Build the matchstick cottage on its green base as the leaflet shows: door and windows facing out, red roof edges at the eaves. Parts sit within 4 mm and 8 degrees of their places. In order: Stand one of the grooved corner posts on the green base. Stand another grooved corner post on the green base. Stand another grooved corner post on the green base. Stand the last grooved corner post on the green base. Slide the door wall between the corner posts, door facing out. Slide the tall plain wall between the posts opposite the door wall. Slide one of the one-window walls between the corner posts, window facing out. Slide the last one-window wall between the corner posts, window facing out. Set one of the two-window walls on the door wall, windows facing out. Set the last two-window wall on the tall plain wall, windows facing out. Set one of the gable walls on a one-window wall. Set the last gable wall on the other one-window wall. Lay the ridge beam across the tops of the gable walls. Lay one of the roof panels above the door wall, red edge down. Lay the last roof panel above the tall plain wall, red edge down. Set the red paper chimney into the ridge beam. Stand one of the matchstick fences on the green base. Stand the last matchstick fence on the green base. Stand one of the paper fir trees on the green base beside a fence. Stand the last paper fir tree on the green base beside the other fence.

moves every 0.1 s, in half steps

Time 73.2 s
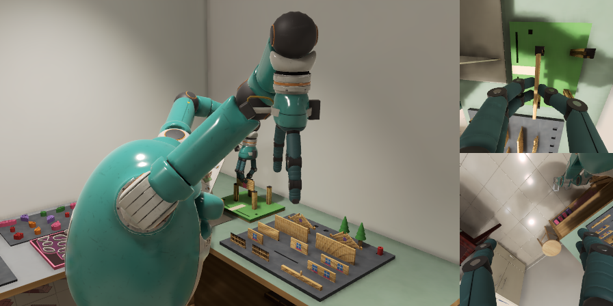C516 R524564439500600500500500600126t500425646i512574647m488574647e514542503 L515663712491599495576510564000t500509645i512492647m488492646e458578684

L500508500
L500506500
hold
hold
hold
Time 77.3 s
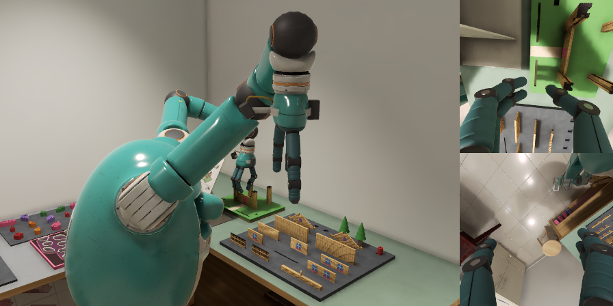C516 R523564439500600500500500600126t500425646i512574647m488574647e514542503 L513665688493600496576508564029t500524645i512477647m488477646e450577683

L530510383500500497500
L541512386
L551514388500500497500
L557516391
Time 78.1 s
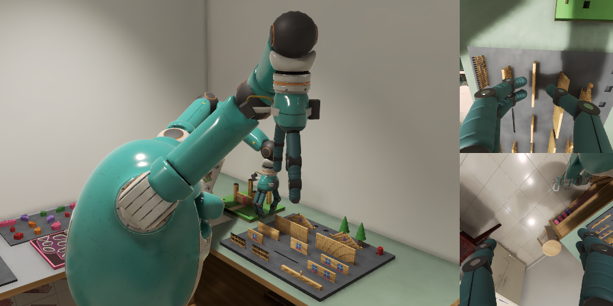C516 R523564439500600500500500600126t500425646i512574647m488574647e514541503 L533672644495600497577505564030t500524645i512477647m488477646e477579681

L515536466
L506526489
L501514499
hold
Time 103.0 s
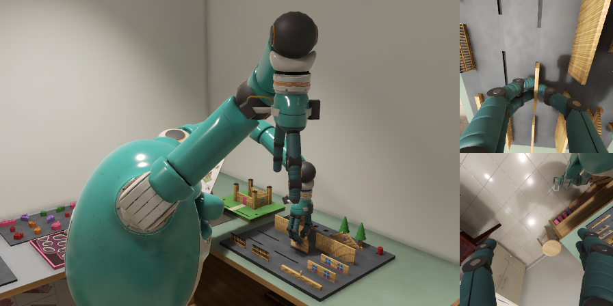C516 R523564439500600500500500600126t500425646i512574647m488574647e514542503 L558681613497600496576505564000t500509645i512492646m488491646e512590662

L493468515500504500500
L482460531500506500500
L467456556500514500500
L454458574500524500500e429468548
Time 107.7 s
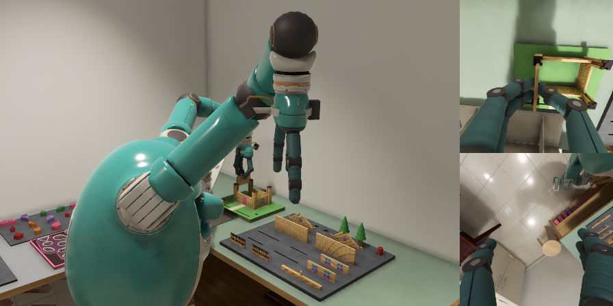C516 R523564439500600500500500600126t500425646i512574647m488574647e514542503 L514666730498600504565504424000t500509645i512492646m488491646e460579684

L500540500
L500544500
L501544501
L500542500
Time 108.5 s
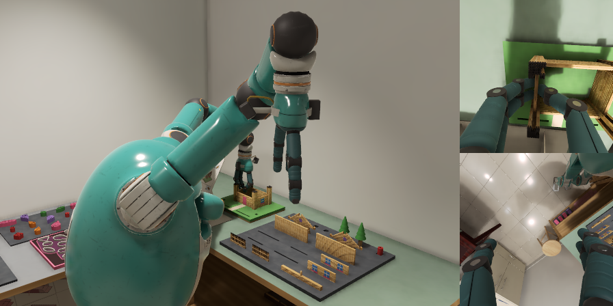C516 R524564439500600500500500600126t500425646i512574647m488574647e514542503 L514681730498600504565504424000t500509645i512492646m488491646e467584684

L500504500t500489495i500510496m500510496
L500500500
hold
Lt500490495i500509496m500509496
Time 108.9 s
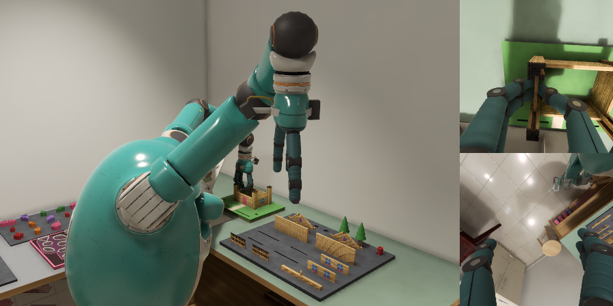C516 R523564439500600500500500600126t500425646i512574647m488574647e514542503 L514681730498600504565504424000t500509645i512492646m488492646e468584684

Lt500495498i500504498m500504498
Lt500501500i500499500m500499500
Lt500502500i500498500m500498500
Lt500503500i500497500m500497500
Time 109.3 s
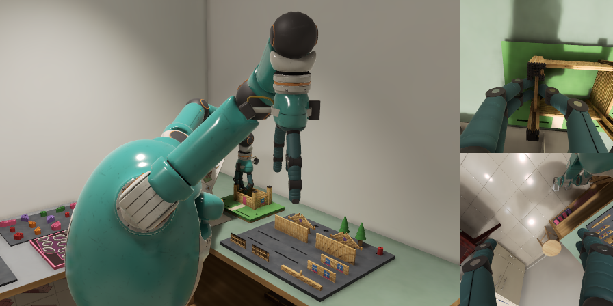C516 R523564439500600500500500600126t500425646i512574647m488574647e514542503 L514681730498600504565504424004t500511645i512490647m488490646e468584684

Lt500504500i500496500m500496500
Lt500509500i500491500m500491500
Lt500511500i500489500m500489500
Lt500509500
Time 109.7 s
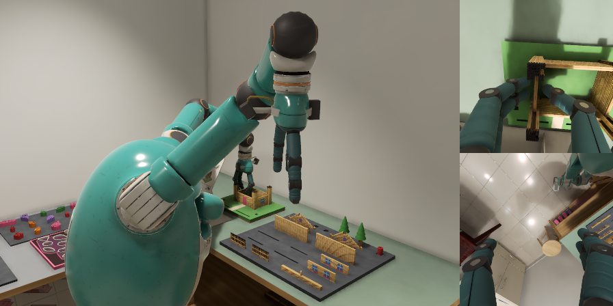C516 R524564439500600500500500600126t500425646i512574647m488574647e514542503 L514681730498600504565504424019t500519645i512482646m488482646e468584684

hold
hold
Lt500501500
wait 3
L500488500
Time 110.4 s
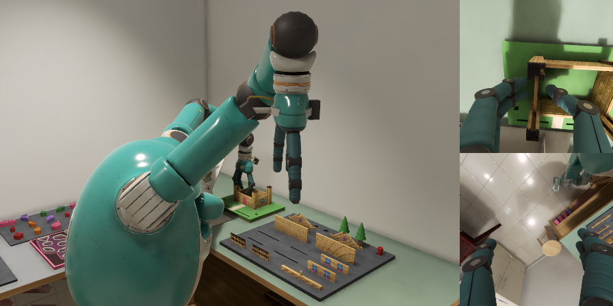C516 R523564439500600500500500600126t500425646i512574647m488574647e514542503 L514681730498600504565504424029t500524645i512477646m488477646e467584684

L500472500
L503448494500498500500
L507428487500496500500
L518418464499490501500
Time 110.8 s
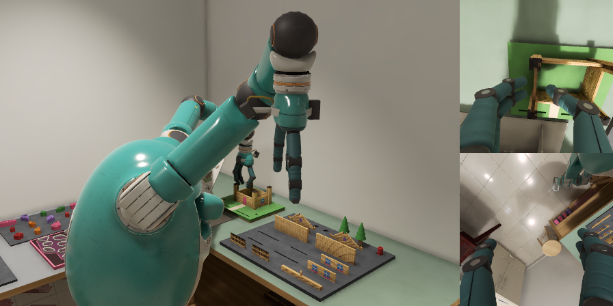C516 R523564439500600500500500600126t500425646i512574647m488574647e514542503 L515671728498600504566504425029t500524645i512477646m488477646e463581684

L534420437499484501500
L547438413501476501500
L555462401501470501500
L558482395499466501500
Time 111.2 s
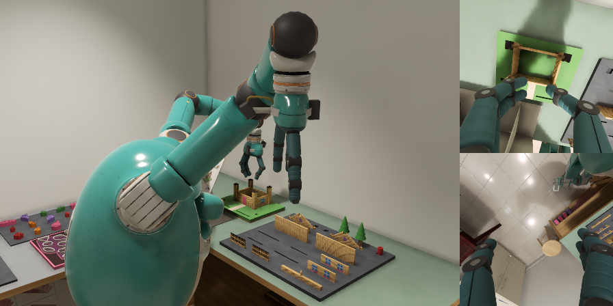C516 R523564439500600500500500600126t500425646i512574647m488574647e514542503 L524658712497600505577505437029t500524645i512477646m488477646e459577684

L559496391497464500500
L561502390500464500500
L559502391500464500500e553500491
L559502391500462500500e558496489
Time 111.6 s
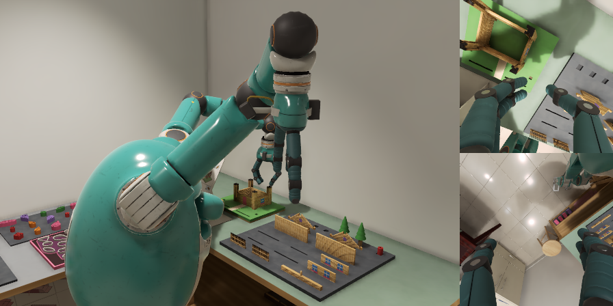C516 R523564439500600500500500600126t500425646i512574647m488574647e514542503 L536658688496600503591505459029t500524645i512477646m488477646e467578683

L561502390499462499500
L554508388499462501500
L552508387497464500500
L548510385499464499500
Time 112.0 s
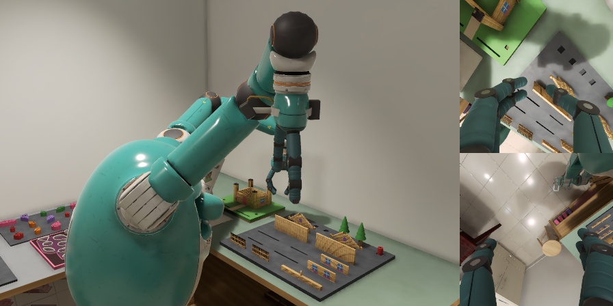C516 R524564439500600500500500600126t500425646i512574647m488574647e514542503 L548659664495600502599505484029t500524645i512477646m488477646e482578679

L544510387500464500500
L538512384500464500500e573498464
L535516383499462499500e573498458
L531518382499462499500
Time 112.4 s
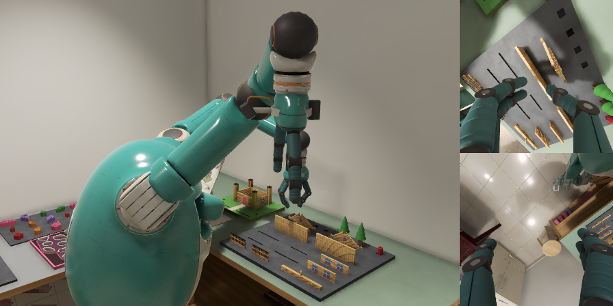C516 R524564439500600500500500600126t500425646i512574647m488574647e514542503 L557661639495600500599505511029t500524645i512477646m488477646e497578672

L527518380499464499500
L527518380500464500500
L526520382500464500500
L524522380499462499500e567508431
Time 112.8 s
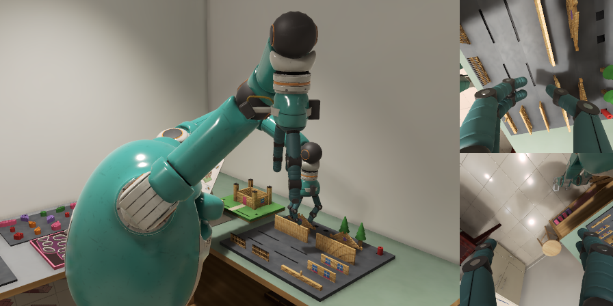C516 R523564439500600500500500600126t500425646i512574647m488574647e514542503 L562665614495600499593505537029t500524645i512477646m488477646e513580660

L524520380499462499500e563506424
L524520380499466499500e560512418
L523524382499472499500e556518414
L521530394499480501500
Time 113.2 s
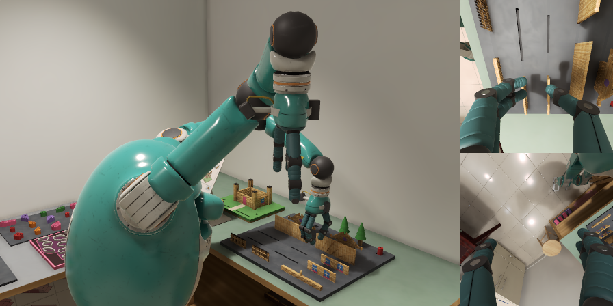C516 R523564439500600500500500600126t500425646i512574647m488574647e514542503 L567670588496600497581505559029t500524645i512477646m488477646e526583642

L518532411500486500500
L511536439499492499500
L504536469
L502526490
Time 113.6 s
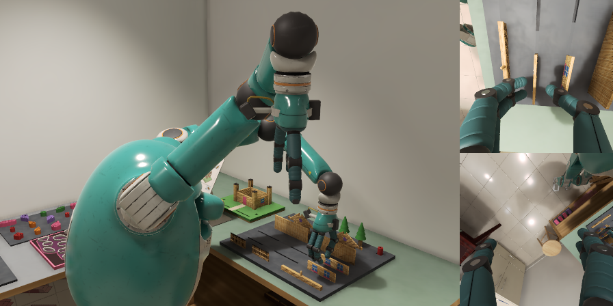C516 R524564439500600500500500600126t500425646i512574647m488574647e514542503 L570678574496600497577505564029t500524645i512477646m488477646e532588630

hold
hold
hold
L499514499t500495500i500505500m500504500
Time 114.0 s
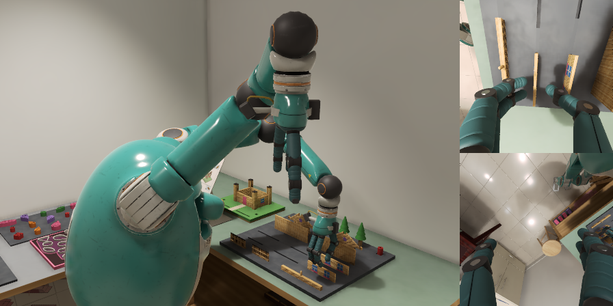C516 R523564439500600500500500600126t500425646i512574647m488574647e514542503 L570679574496600497577505564029t500524645i512477646m488477646e532589630

L497530497
L496536498t500495500i500505500m500504500
L499528499t500495500i500505500m500504500
L500516500t500495500i500505500m500504500
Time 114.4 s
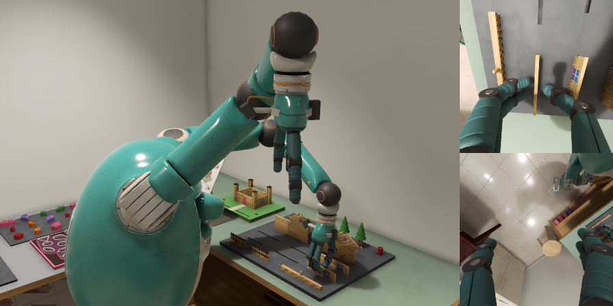C516 R524564439500600500500500600126t500425646i512574647m488574647e514542503 L570685573496600497577505564019t500518645i512483647m488482646e532593629

L500506500t500495500i500505500m500504500
Lt500495500i500505500m500504500
Lt500495500i500505500m500504500
Lt500495500i500505500m500504500
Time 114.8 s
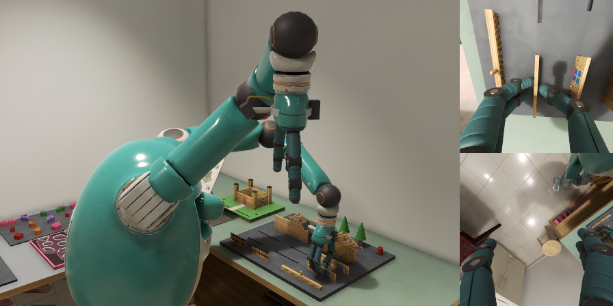C516 R523564439500600500500500600126t500425646i512574647m488574647e514542503 L570686573496600497577505564007t500512645i512489647m488486646e533593629

Lt500495500i500505500m500504500
Lt500498500i500501500m500504500
Lt500501500m500504501
Li500500499m500505500
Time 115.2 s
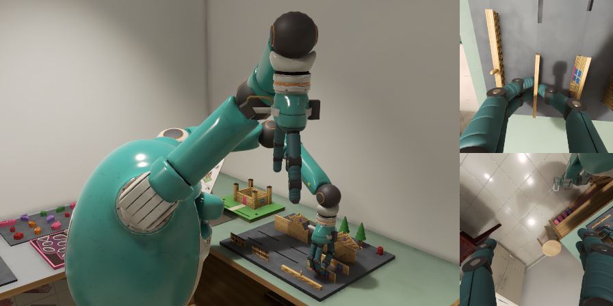C516 R523564439500600500500500600126t500425646i512574647m488574647e514542503 L570686573496600496577505564003t500510646i512490647m488490647e533593629

Lt500494498i500505498m500502499
L500498500t500488495i500509497m500505497
L500490500t500484493i500511496m500507496
L500480500t500486494m500509496
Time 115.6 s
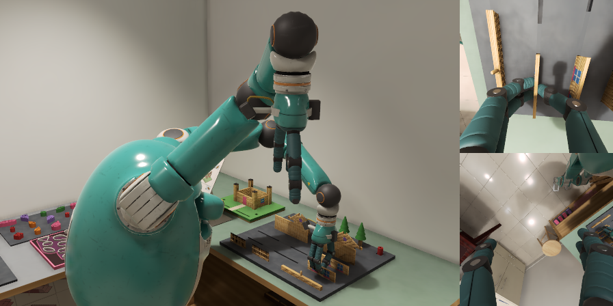C516 R524564439500600500500500600126t500425646i512574647m488574647e514542503 L569685573496600497577505564000t500508645i512491647m488491647e532593629

L500474500t500487494i500511495m500509496
L498472504
L491468520
L482462542
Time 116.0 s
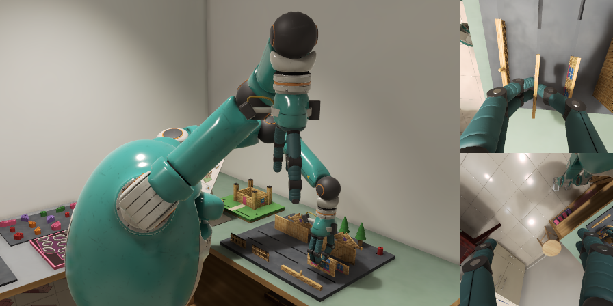C516 R524564439500600500500500600126t500425646i512574647m488574647e514542503 L569679575496600497577505564000t500508645i512491647m488491647e531589632

L471464571
L464470595
L458476609e443468591
L456480613e433472589
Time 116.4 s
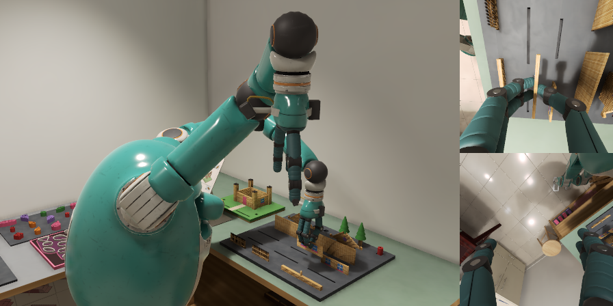C516 R524564439500600500500500600126t500425646i512574647m488574647e514542503 L562672593496600496577505564000t500508645i512491647m488491647e522582649

L455482615e426478587
L455484615e420484581
L453486616500498503500e416490574
L456480616e409488567
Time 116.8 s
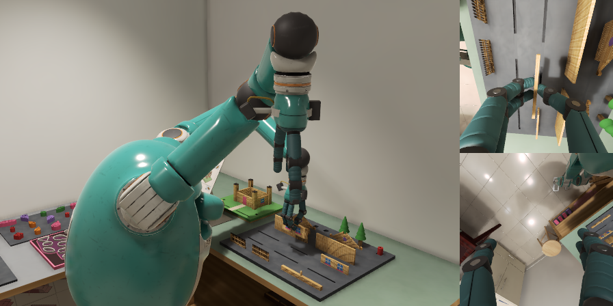C516 R524564439500600500500500600126t500425646i512574647m488574647e514542503 L552668618496600496577505564000t500508645i512491647m488491647e504578667

L453482616e405490560
L453484616
L455484615
L455484615
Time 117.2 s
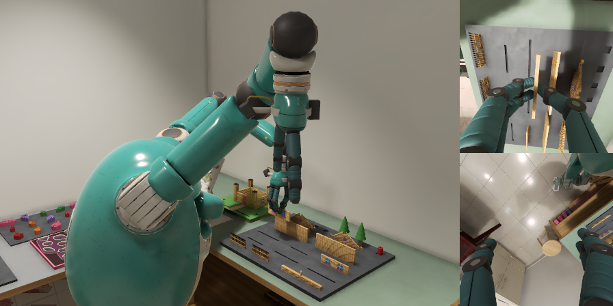C516 R523564439500600500500500600126t500425646i512574647m488574647e514541503 L542665643496600496576506564000t500508645i512491647m488491647e484577678

L455482615
L455482615
L455482615
L455482615500500503500
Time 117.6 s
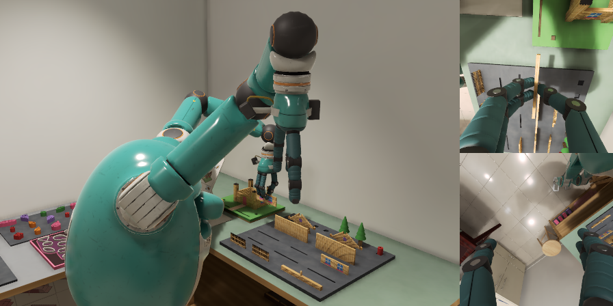C516 R523564439500600500500500600126t500425646i512574647m488574647e514541503 L534661665496600496576506564000t500508645i512491647m488491647e465577683

L455482615
L455482615
L455482615500498500500
L456486613e470506501
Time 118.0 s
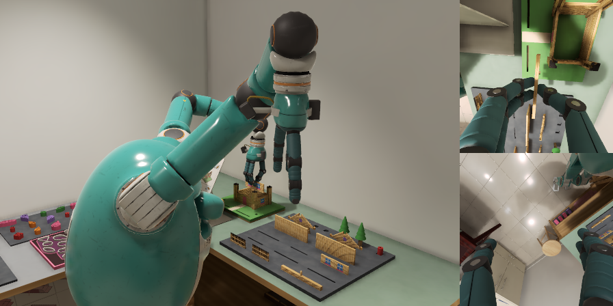C516 R524564439500600500500500600126t500425646i512574647m488574647e514541503 L522657693495600495576507565000t500508645i512491647m488491647e455577684

L462496599
L467506584
L479518556
L489528529
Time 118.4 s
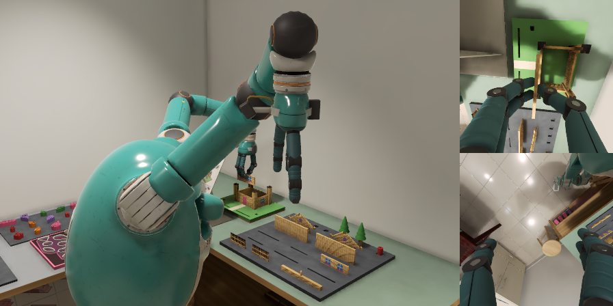C516 R523564439500600500500500600126t500425646i512574647m488574647e514542503 L515658711495600495576507565000t500508645i512491647m488491647e453578684

L498520510
hold
Lt500489495i500512495m500510495
hold
